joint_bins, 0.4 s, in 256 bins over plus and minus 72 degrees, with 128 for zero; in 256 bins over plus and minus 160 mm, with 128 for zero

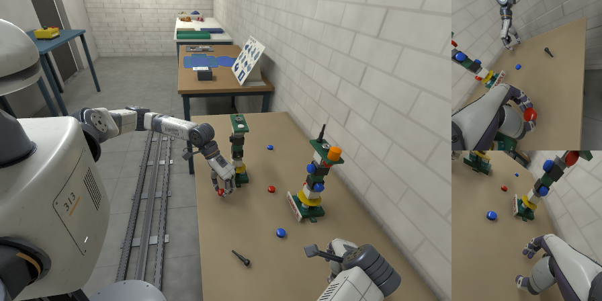R joints 74 23 -75 55 94 -57 -36, 705 -99 46, 0 0 -100, 50 86 0, 44, tips 15 17 124, 24 76 125, 6 76 126, -10 40 66, -22 39 60. L joints 24 66 -33 122 72 -58 -4, 455 238 40, -2 -4 -100, -70 71 -2, 22, tips 15 -27 124, 25 -64 126, 6 -64 125, -10 -41 63, -21 -39 57. Torso joints 577. Base. Camera 354 -366 669, 15 80 -59, 99 -16 3

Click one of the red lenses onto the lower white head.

128 128 128 128 128 128 128 116 128 128 128 128 128 128 128 128 128 128 128 128 128 128 128 121 134 139 124 159 138 129 20 128 128 128 128 128 128 128 129 128 128 128 125 128 127 126 128 128 128 128
